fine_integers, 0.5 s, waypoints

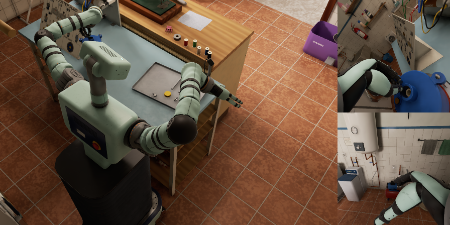R 369 -392 480, 68 -20 -71, -26 -96 2, 81, tips 13 -10 103, 18 89 104, 3 90 105. L 427 570 259, 0 0 -100, 19 -98 0, 6, tips 13 -28 105, 20 -47 105, 5 -47 105. Base. Camera -447 -715 1438, 49 38 -79, 63 -78 1
36907,-39206,47983,27766,-3644,11424,8060,1261,-1035,10330,1783,8901,10427,339,8965,10527,42690,57037,25932,31276,2946,-38,629,1285,-2824,10475,2008,-4699,10526,505,-4727,10502,0,0,0

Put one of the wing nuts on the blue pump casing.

36921,-39192,47977,27769,-3648,11425,8060,1258,-1031,10331,1785,8896,10429,337,8961,10529,42282,57984,25862,31275,2953,-45,0,1329,-3655,10200,1928,-4448,10438,505,-4126,10220,-1,-1,-3
